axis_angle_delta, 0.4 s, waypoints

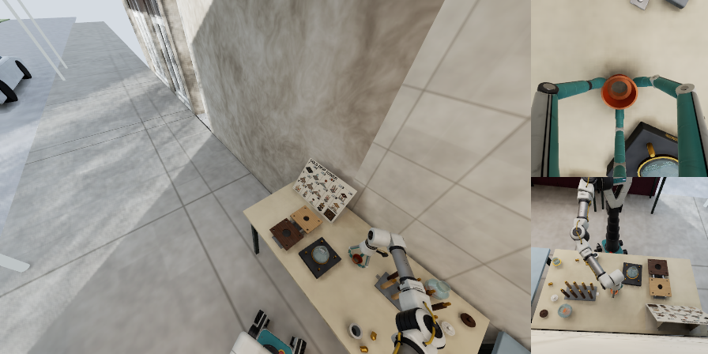R 682 -244 28, 0 -1 -100, -86 51 0, 48, tips 0 -31 199, 26 15 199, -26 15 199. Base. Camera 62 33 1147, 60 35 -71, 50 -87 -1

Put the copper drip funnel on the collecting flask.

position: 0.0 0.1 3.8; gripper: 3.3; thumb: 0.0 1.0 -0.2; index: -1.5 -0.8 -0.4; middle: 1.4 -0.8 -0.4
base: 0.0 0.0 0.0
